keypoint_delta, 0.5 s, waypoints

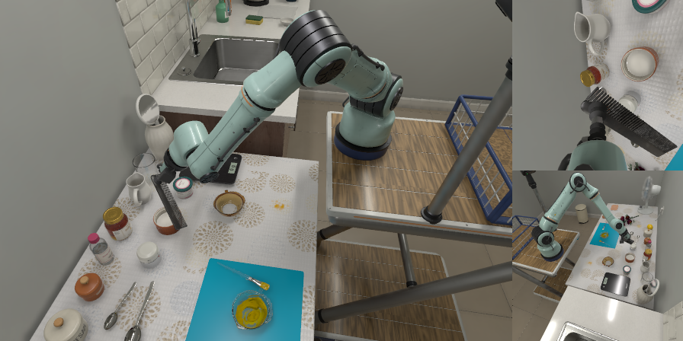R -281 653 625, -63 78 5, 78 62 7, 0. Camera 879, 0 70 71, 100 0 0

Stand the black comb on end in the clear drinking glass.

R457493614445420497431426514
